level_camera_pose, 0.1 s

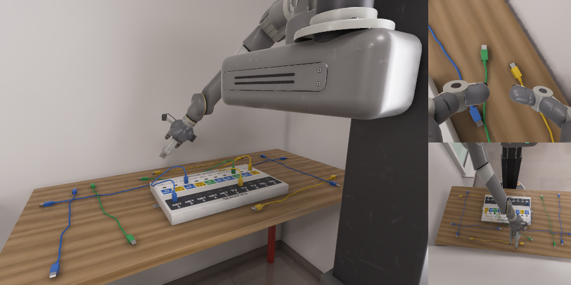R -221 283 1004, -63 77 15, 7 -14 99, 23, tips 0 -24 158, 30 125 157, 0 22 160, -30 119 162. Base. Camera 404, 0 23 97, 100 1 0
R445571501437577515507486599023t500500500i500500500m500500500r500500500 B500500500

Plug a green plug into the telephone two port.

R433579499442581510500488599022m500501500r500506494
